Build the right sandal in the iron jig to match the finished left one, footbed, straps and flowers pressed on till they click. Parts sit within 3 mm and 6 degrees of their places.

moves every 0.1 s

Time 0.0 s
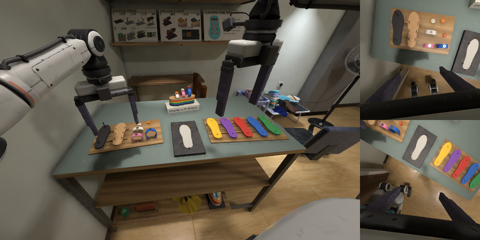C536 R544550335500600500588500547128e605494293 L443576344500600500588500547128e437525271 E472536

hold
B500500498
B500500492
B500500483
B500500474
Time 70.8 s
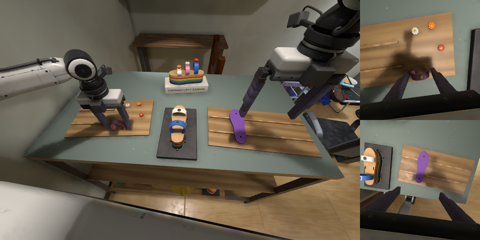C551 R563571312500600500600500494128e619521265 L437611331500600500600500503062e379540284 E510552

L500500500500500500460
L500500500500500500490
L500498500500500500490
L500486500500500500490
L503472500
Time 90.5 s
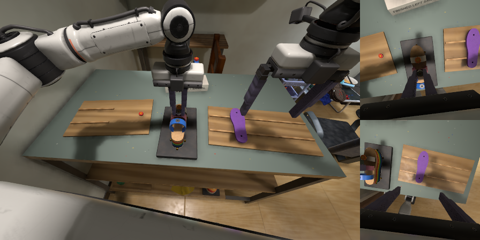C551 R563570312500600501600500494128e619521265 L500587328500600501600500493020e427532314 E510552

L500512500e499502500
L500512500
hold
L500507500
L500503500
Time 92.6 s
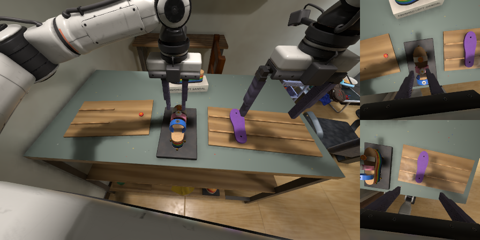C551 R563571312500600500600500494128e619521265 L495580330500600501600500494039e424529313 E510552

L454494522500497500500
L451498524500497500500
L451500524500497501500e468498487
L451502524500497501500
L455508522500497500500
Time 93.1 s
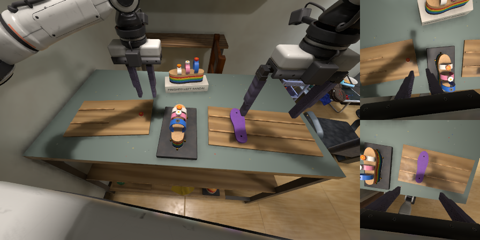C551 R563570312500600500600500494128e619521265 L469578343500600500600500500039e406529307 E510552

L462517519500497500500
L475526513
L487533507500499501500
L495537503
L498537500
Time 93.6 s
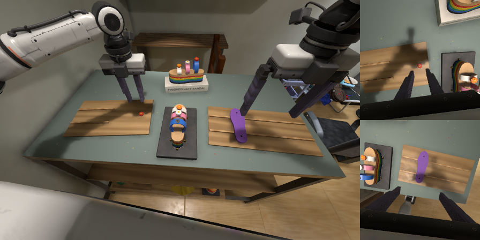C551 R563570312500600500600500494128e619521265 L457593349500600500600500503039e399536303 E510552

L499532499
L500524500e498506498
L501513500
hold
hold
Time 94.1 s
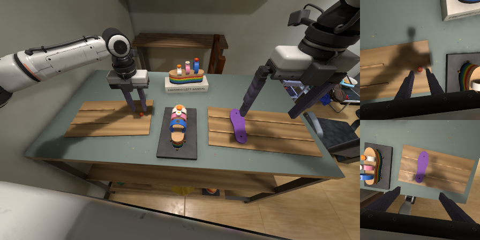C551 R563571312500600500600500494128e619521265 L457605349500600500600500503039e398540302 E510552

L500500500
L500502500
L500511500500501500500
L499520500
L499520500500501500500
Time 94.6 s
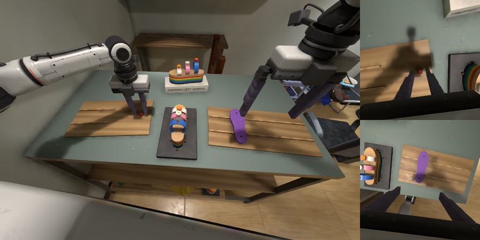C551 R563571312500600500600500494128e619521265 L456611349500600500600500502039e398542302 E510552

L500515500
L500508500
L500503500
hold
L500500500500500500461
hold
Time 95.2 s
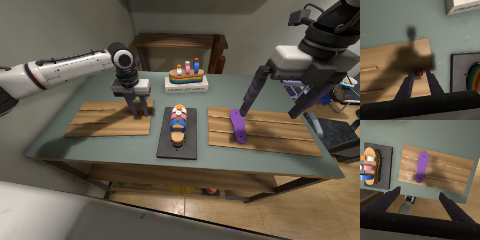C551 R563571312500600500600500494128e619521265 L456614349500600500600500501039e398544302 E510552

hold
hold
L500498500
L500487500
L500474500
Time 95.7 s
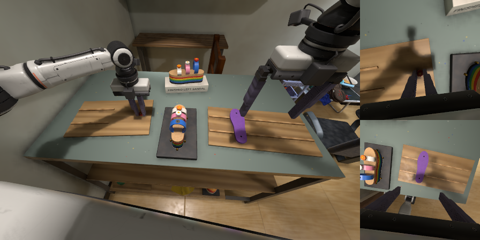C551 R563571312500600500600500494128e619521265 L456611349500600500600500501020e398543302 E510552

L500465500
L501462499
L506461496
L513463490e506483505
L524471482500501500500e510484506
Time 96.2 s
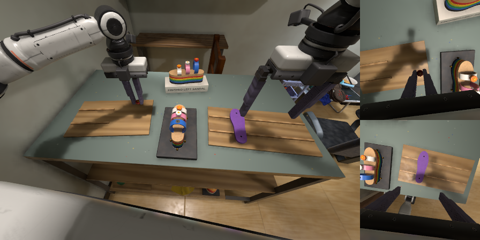C551 R563571312500600500600500494128e619521265 L459591347500600500600500501020e399535303 E510552

L534479475500502500500
L540486471499502500500
L542490469499502500500
L543492468499502500500
L542492468499502499500
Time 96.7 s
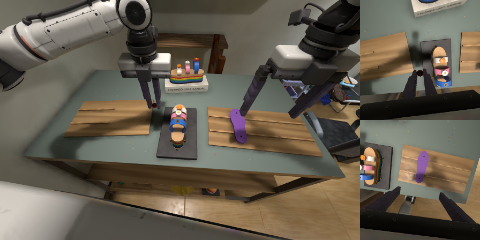C551 R563570312500600500600500494128e619521265 L481583331499600500600501498020e411531309 E510552

L541492469500503499500
L538493472e531493509
L529499479499501500500e524494506
L518504487499501499500
L508503495
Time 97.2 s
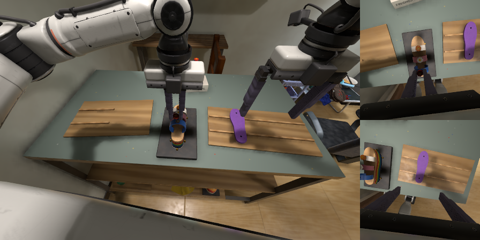C551 R563571312500600500600500494128e619521265 L498581318500600500600500495020e425528313 E510552

L502501498
hold
hold
L500503501500500501500
L500505501
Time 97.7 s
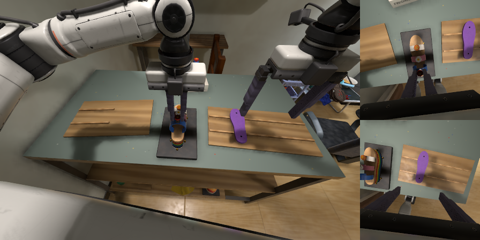C551 R563570312500600500600500494128e619521265 L499582318500600500600500494020e426529314 E510552

L500506500
L500507500
L500507500
L500506500
L500510500
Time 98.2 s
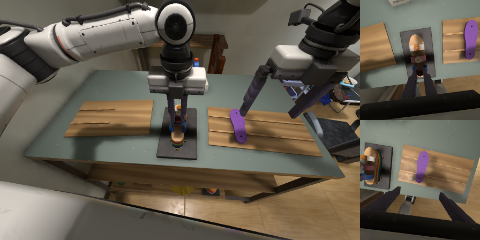C551 R563570312500600501600500494128e619521265 L499584318500600500600500494020e426530314 E510552

L500513500
L500513501
hold
L500509501
L500504501
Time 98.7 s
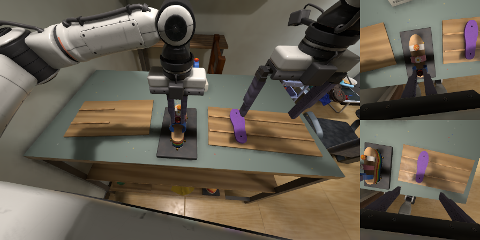C551 R563571312500600501600500494128e619521265 L499584318500600500600500494020e426530314 E510552

L500500501
L500497501
hold
L500498500
hold
hold
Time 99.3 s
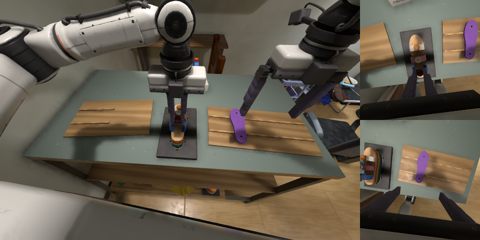C551 R563570312500600500600500494128e619521265 L499583318499600499600500494020e426530314 E510552

hold
L500501500
L500503500501500500516
hold
L500501500500500500500
hold
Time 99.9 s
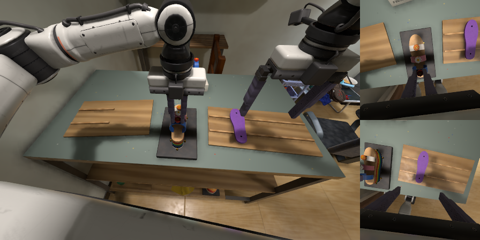C551 R563570312500600500600500494128e619521265 L499584318500600500600500494027e426530314 E510552

hold
hold
L499498500
L498488501
L494478502500500500540e496484498
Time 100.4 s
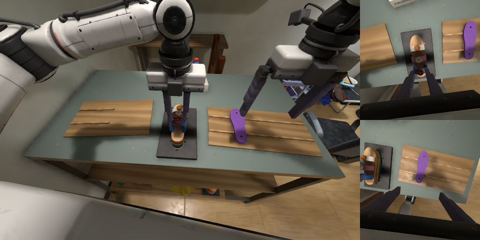C551 R563570312500600500600500494128e619521265 L498581318500600500600500494046e425529314 E510552

L479480505500500500540e481483494
L462487510500500500540e466487489
L453492513500500500540e457489484
L452494513500500500532e458494482
L452495513e461500481
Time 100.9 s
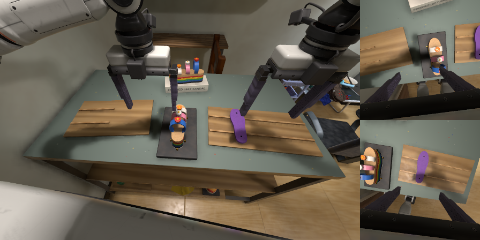C551 R563570312500600500600500494128e619521265 L476574324500600500600500494128e407523307 E510552

L451496513
L451495513
L451495513
L451495514
L452496513
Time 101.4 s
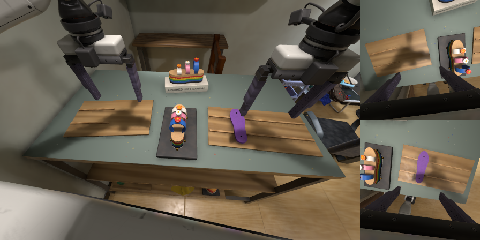C551 R563570312500600500600500494128e619521265 L449572331500600500600500494128e389525295 E510552

L458496511
L466497509
L477498507
L486499504
L494499502
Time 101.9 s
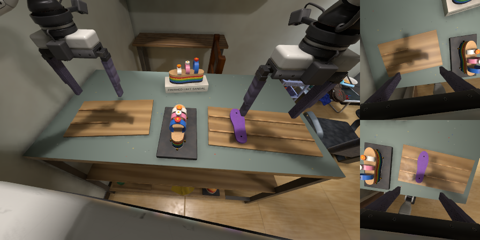C551 R563570312500600500600500494128e619521265 L435570335500600500600500494128e382527288 E510552

hold
hold
hold
L500500500
hold
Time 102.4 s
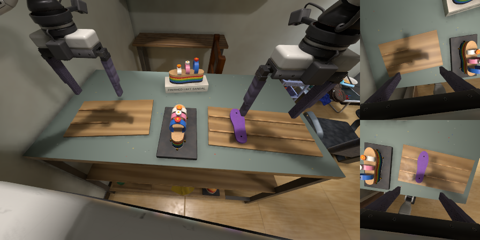C551 R563570312500600500600500494128e619521265 L435570335500600500600500494128e382527288 E510552

hold
hold
hold
hold
hold
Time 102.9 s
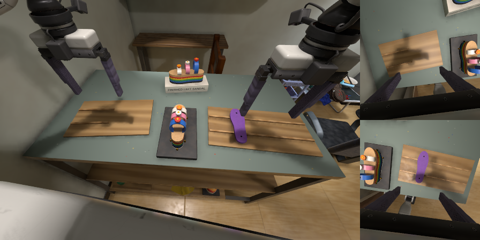C551 R563570312500600500600500494128e619521265 L435570335500600500600500494128e382527288 E510552

done
